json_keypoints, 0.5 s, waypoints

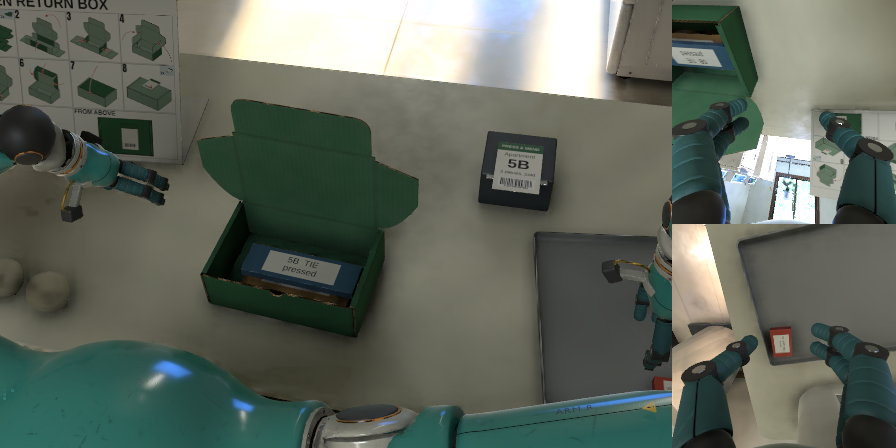R 433 -528 129, -1 0 -100, 100 3 -1, 59, tips 0 -38 145, 12 37 146, -12 38 146. L 491 231 196, 48 -17 -86, 12 98 -13, 80, tips 0 49 146, 12 -48 147, -12 -48 147. Base. Camera -245 -333 1061, 63 21 -75, 25 -97 -6
{"right": {"points": [434.3, -527.8, 248.9, 393.5, -528.9, 129.4, 472.0, -526.6, 128.4], "thumb": [0.0, -38.2, 145.4], "index": [11.5, 37.4, 146.4], "middle": [-11.5, 37.6, 146.4]}, "left": {"points": [433.3, 251.5, 299.1, 497.4, 280.4, 189.7, 485.3, 181.9, 202.4], "thumb": [0.0, 49.1, 145.9], "index": [11.5, -48.0, 146.9], "middle": [-11.5, -48.2, 146.7]}, "base": [0.0, 0.0, 0.000]}

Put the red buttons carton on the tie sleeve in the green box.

{"right": {"points": [423.6, -591.0, 245.4, 383.2, -594.0, 125.7, 462.3, -589.5, 125.1], "thumb": [0.0, -38.5, 145.4], "index": [11.5, 37.8, 146.4], "middle": [-11.5, 37.9, 146.4]}, "left": {"points": [433.3, 251.2, 299.0, 497.3, 280.3, 189.7, 485.3, 181.6, 202.3], "thumb": [0.0, 49.3, 145.9], "index": [11.5, -48.4, 146.9], "middle": [-11.5, -48.7, 146.3]}}
